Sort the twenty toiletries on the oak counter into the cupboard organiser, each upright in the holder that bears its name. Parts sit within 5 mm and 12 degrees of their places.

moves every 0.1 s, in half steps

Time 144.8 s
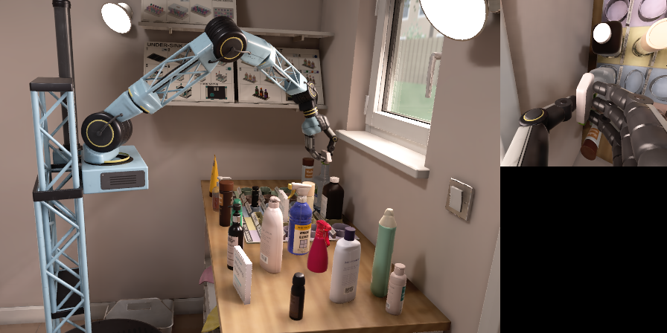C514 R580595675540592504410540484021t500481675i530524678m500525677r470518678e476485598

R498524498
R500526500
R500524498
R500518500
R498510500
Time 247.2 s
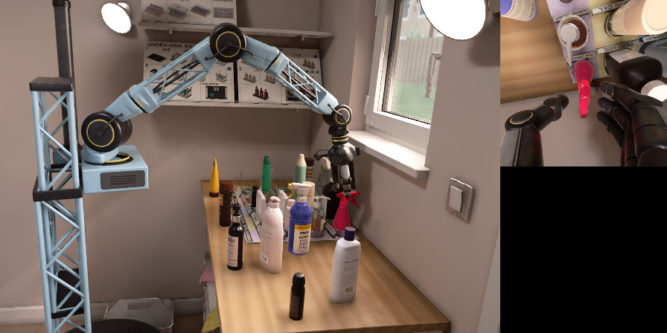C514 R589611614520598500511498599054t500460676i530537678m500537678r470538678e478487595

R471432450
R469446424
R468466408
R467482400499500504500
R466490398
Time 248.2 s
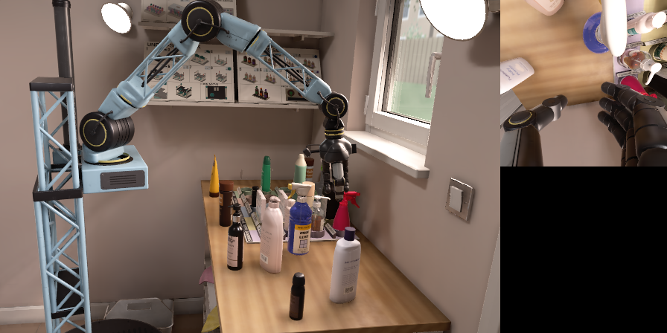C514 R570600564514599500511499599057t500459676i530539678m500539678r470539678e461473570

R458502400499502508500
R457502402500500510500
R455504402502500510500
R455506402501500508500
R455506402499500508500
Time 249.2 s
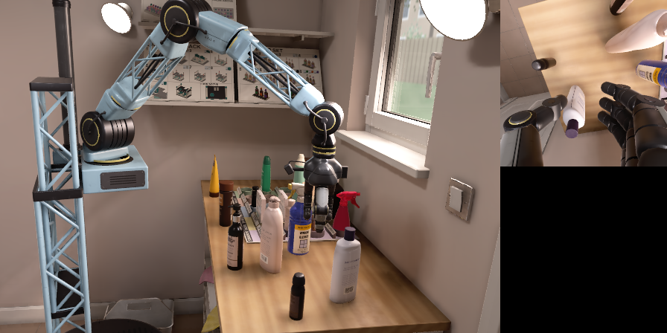C514 R546604511500600501511499599057t500459676i530539678m500539678r470539678e452475546

R453520405
R453526405
R454534409
R457546418
R465552429
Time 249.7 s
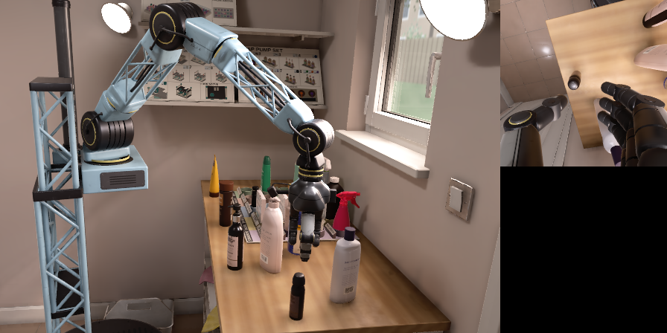C514 R534614487499600501511499599057t500459676i530539678m500539678r470539678e448481533

R478548455
R488534480
R497518494
R500506500
R500502500
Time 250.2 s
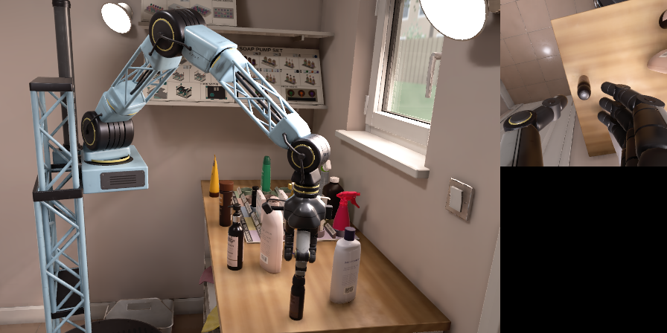C514 R532621483500600501511499599057t500459676i530539678m500539678r470539678e449485528

hold
hold
hold
R500526502t500503500i500496500m500496500r500497500
R498554502t500502500i500499500m500499500r500499500
R498574500t500506499i500497499m500497499r500497499
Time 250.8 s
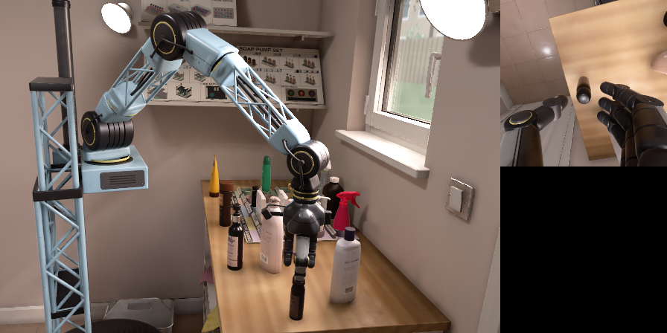C514 R532626483499600501511499599054t500460676i530537678m500537678r470538678e451488527

R498574500t500502500i500498500m500498500r500498500
R500560502t500503500i500498500m500498500
R500540502t500506499i500496500m500496500r500496500
R500520500t500500501i500500501m500499500r500500501
Rt500499500i500501500r500499500
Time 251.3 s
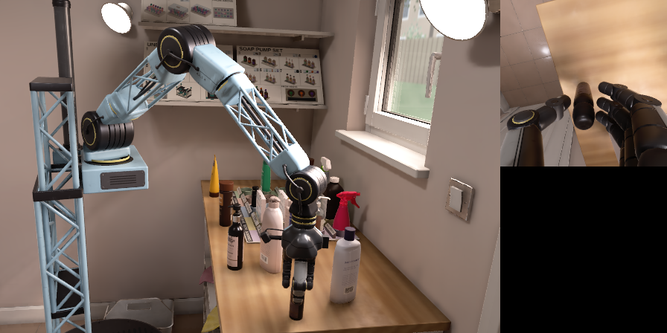C514 R532640483499600501511499599045t500465675i530534678m500534678r470535678e455495524

Ri500501500m500501500
hold
Rt500502500i500498500m500498500r500498500
Rt500506500i500494500m500495500r500495500
Rt500509500i500491500m500491500r500492500
Rt500511500i500489500m500489500r500489500
Rt500501500i500499500m500499500r500499500
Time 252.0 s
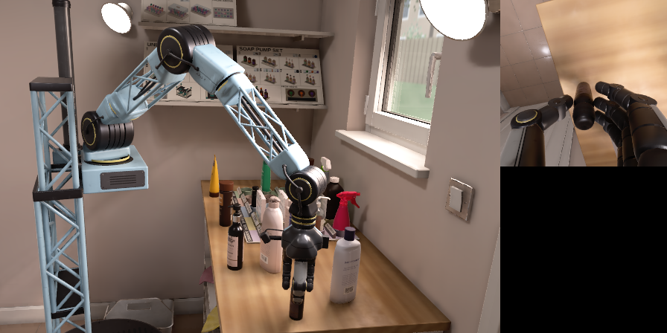C514 R532640483499600501511499599034t500470676i530527678m500527678r470527678e455495524

Rt500504499i500498499m500498499r500498499
Rt500507497i500498499m500496498r500498499
Rt500510497i500496499m500494499r500496499
R498494500i500496499m500493498r500496499
R496470503i500497499m500492498r500497499
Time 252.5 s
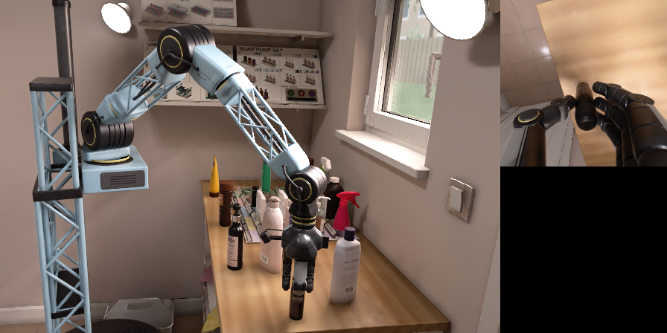C514 R531640483499600501511499599031t500474675i530523677m500529678r470523677e455495524

R495440509i500497500m500490498r500497500
R484414527i500498500
R472404548t500507498
R462404563i500499500m500489498r500499500
R458410572m500489497
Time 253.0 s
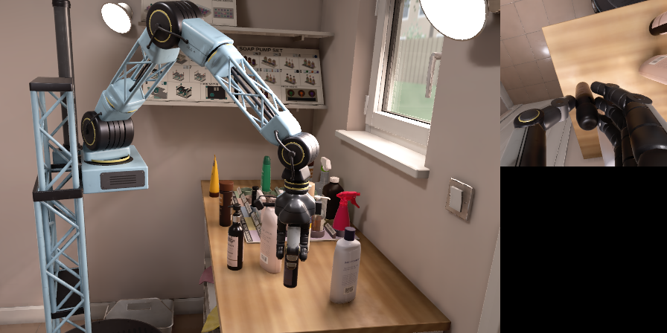C514 R526619492500600500511500599031t500475675i530520677m500529679r470521677e445477534

R455418579
R451422581500500502500
R449424584
R450428588
R453434593502498502500
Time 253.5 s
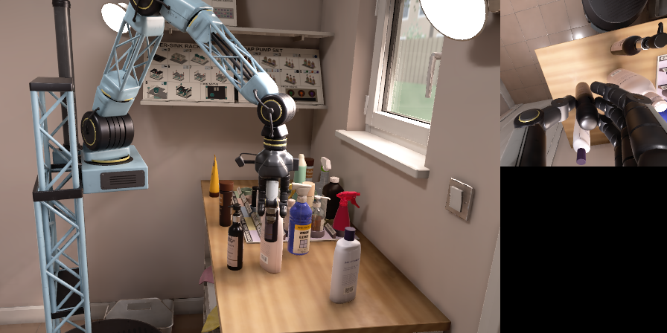C514 R513598514500600500511500599031t500475675i530520677m500528679r470520677e429457552

R458440599502496502500
R461446604502494502500
R466452607
R472460610503496504500
R477468614503494504500
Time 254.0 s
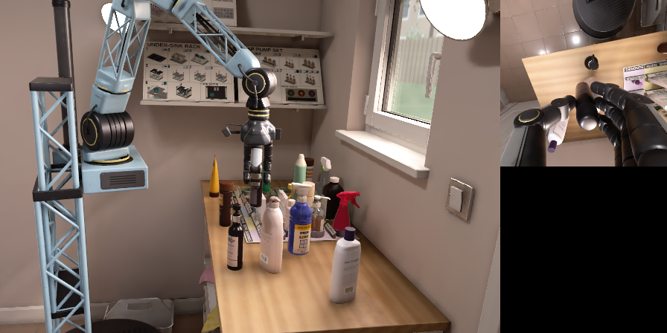C514 R503584541500600500507500600031t500475675i530520677m500528679r470520677e414446570

R482476617502494502500
R484482620502494502500
R490488621504494501500t500507499i500499500m500488497r500499500
R495492623504494501500
R499498622502494502500
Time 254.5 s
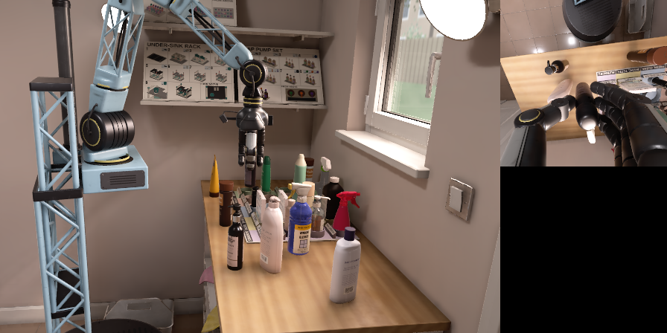C514 R499579573500600501502499600031t500475675i530519677m500528679r470520677e407441583

R501502624502494500500t500508498i500499500m500487496r500499500
R503508621502494500500
R502510619502494502500
R503512621504492501500
R505516621504492499500
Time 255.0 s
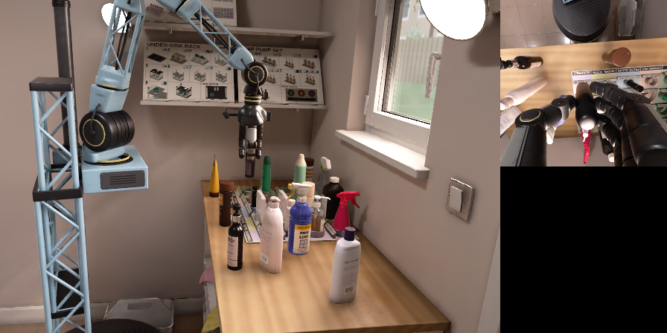C514 R499581606499600502496498600030t500475675i530518677m500528679r470519677e410442589

R502518619502494500500
R502522619502494500500
R504528619504494499500
R506530617504494499500
R506532615
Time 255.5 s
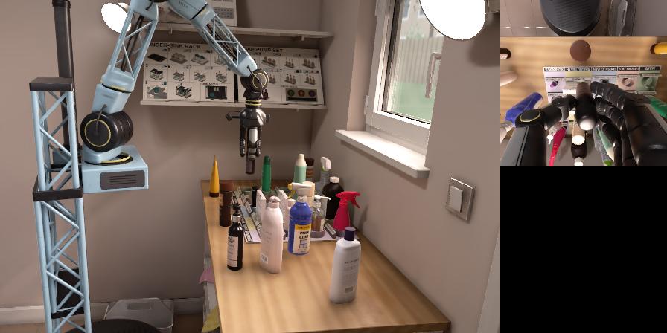C514 R500588638499600502490497599030t500475675i530518677m500528679r470519677e422446595

R506538615502496500500
R505544613502494500500e569532533
R505548611502494500500
R506552608
R506558607504496497500
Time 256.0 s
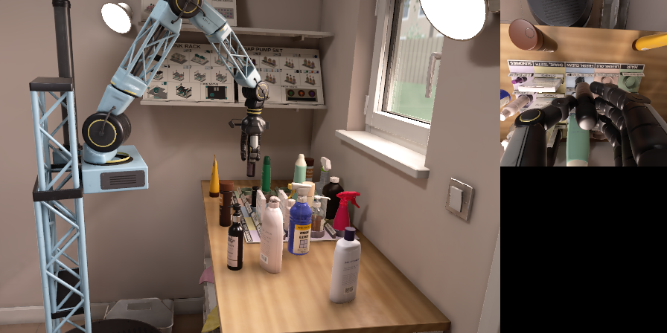C514 R502600669498600502486497599030t500475675i530518677m500528679r470519677e440455606

R505566601
R506572592
R506582580
R505588562
R502572534
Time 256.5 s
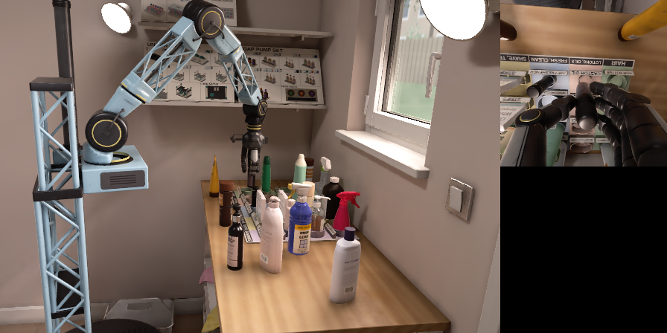C514 R503621692498600503485497599030t500475675i530518677m500528679r470519677e456469624

R502548510
R500524500
hold
R500500498
hold
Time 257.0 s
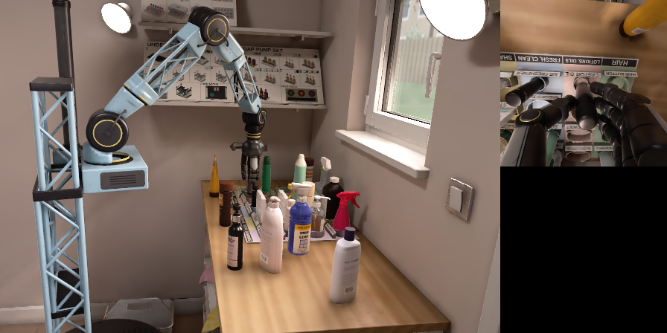C514 R503628694499600504485496599030t500475675i530518677m500528679r470519677e459473627

hold
hold
R499504496502500502500
R499508492
R499516492502500502500i500499500m500486496r500499500
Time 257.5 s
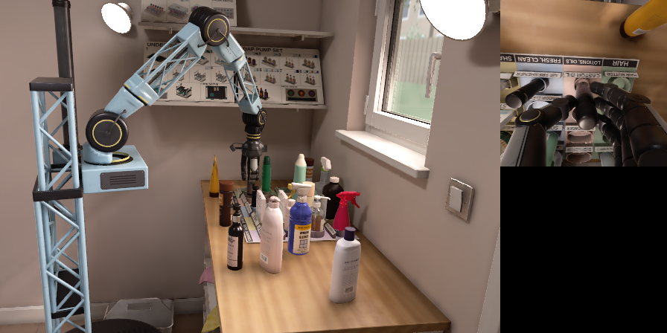C514 R503629693498600505485495599030t500475675i530518677m500528679r470519677e460473626

R499520496
R500526498
R500528500
R500526500
R500520500
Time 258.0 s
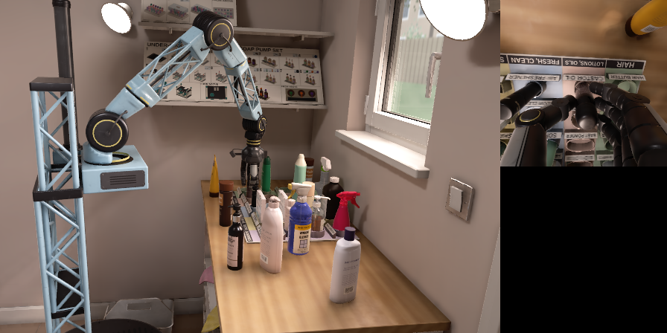C514 R503636692498600505485495599030t500475675i530518677m500528679r470518677e463477628

R498512500
R498506500
R500502500
hold
hold
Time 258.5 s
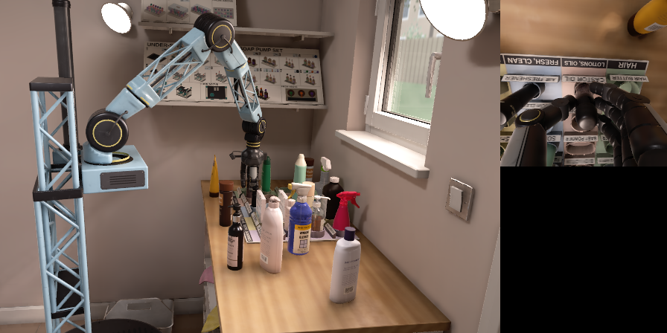C514 R503638692498600505485494599030t500475675i530518677m500528679r470518677e464478629

hold
Rt500504499m500493498
Rt500501500m500499500
R500498500t500499500i500501500m500501500r500501500
hold
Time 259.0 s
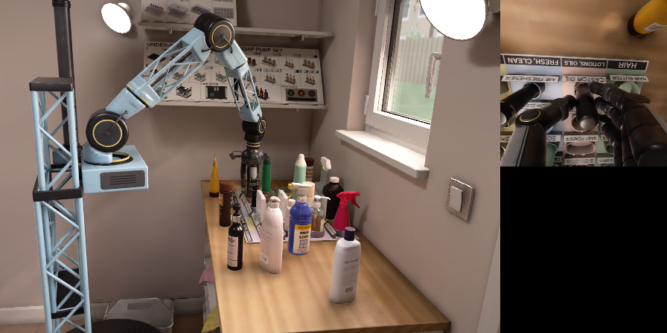C514 R503638692498600505485495599033t500474676i530518677m500530679r470518677e464478629

Rt500498500i500502500m500500499r500502500
Ri500502500m500501500r500502500
Rt500495500i500506500m500504500r500506500
Rt500491500i500512501m500507500r500512501
Rt500489500i500515501m500509499r500515501
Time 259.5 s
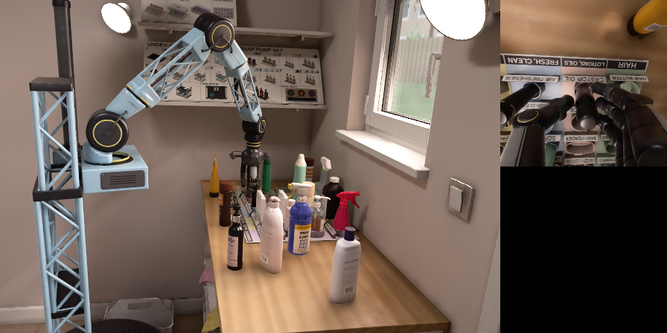C514 R503637692498600505485495599041t500469676i530524677m500534679r470524677e464478629

R500496500t500488500i500516501m500510499r500515501
R500480498t500488500i500515500m500510499r500514500
R500462498t500487500i500513500m500511500r500513500
R500448498t500489500i500511500m500509500r500511500
R501440496t500493500m500505500
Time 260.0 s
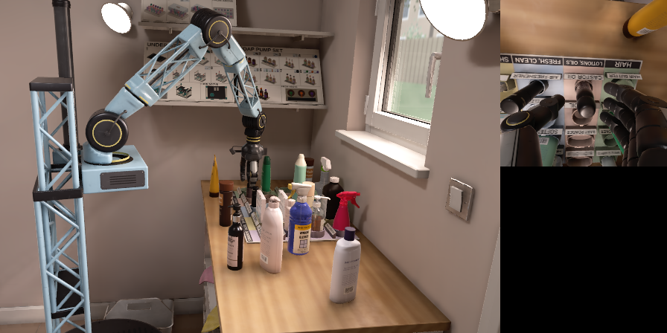C514 R503630692498600505485494599073t500452676i530545678m500548678r470545678e461474626

R500432486498502502500m500501500
R498426474
R494426454497506509500
R491430435494510515500
R488438421496514521500
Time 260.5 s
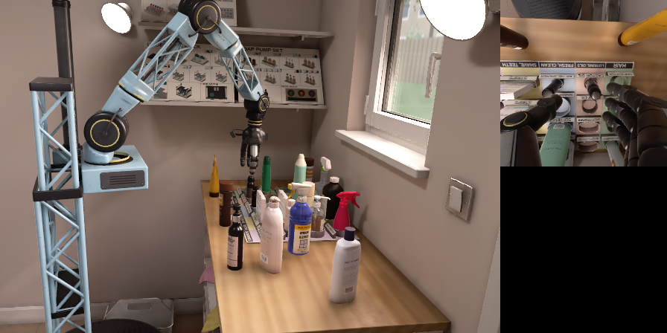C514 R502611683493600504489496599077t500449676i530549678m500550678r470548678e452463615

R487448413496516523500
R484456407494518525500
R482464406494518525500
R479472404496516525500
R475478401498514523500
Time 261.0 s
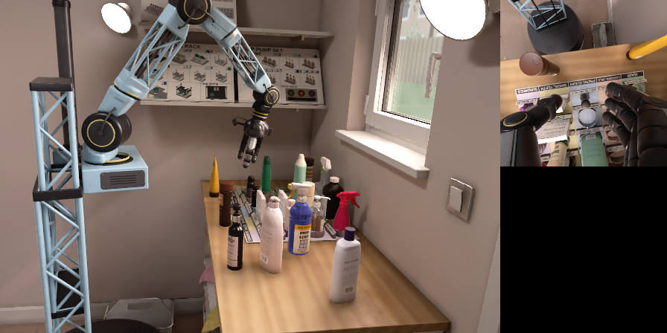C514 R496599658474596503505498600077t500449676i530549678m500550678r470548678e446458600

R473486399497510517500
R467494402498506513500
R462512409
R460528420
R467534447
